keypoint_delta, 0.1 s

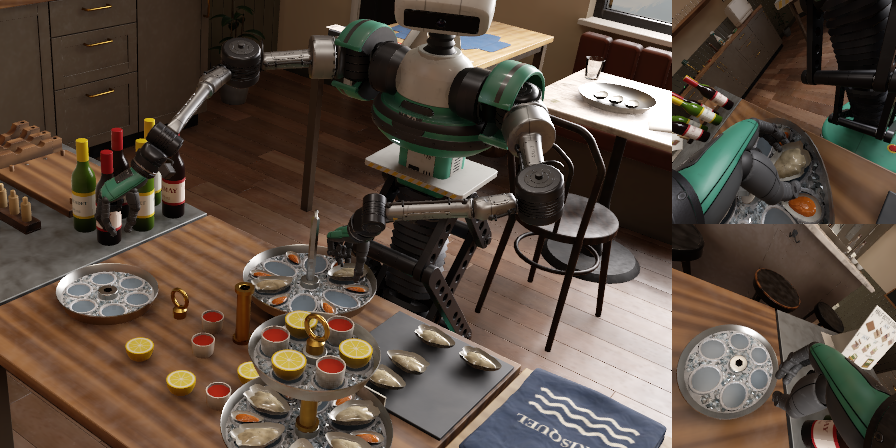R -389 924 1656, 1 100 1, -92 1 -39, 16, tips 15 31 124, 24 62 125, 7 62 125, -10 40 66, -21 39 60. L 123 973 1644, 0 100 0, 40 0 -92, 52, tips 14 -12 124, 24 -79 125, 7 -78 125, -10 -42 60, -21 -40 54. Base. Camera 1061, 4 46 88, 100 -9 0

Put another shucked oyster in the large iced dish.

R500500500504500502496500498t500500500i501500500m500500500r500500500l500500500 L500487500502501496498501504t500503500i500499500m500499500r500501501l500500500 B500500500
